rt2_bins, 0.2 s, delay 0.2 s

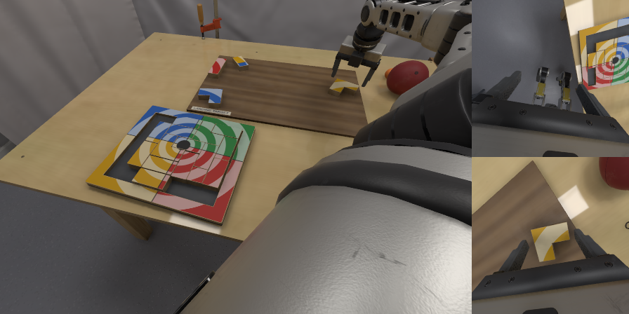R 265 -776 819, 4 -25 -97, -99 -15 0, 91. L 388 112 1068, 0 0 -100, 0 -100 0, 110. Base. Head -46 52. Camera 93 -54 1192, 43 -45 -78, -72 -70 0

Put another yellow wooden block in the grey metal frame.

0 128 127 122 128 128 128 44 128 128 128 128 128 128 0 128 128 128 128 128
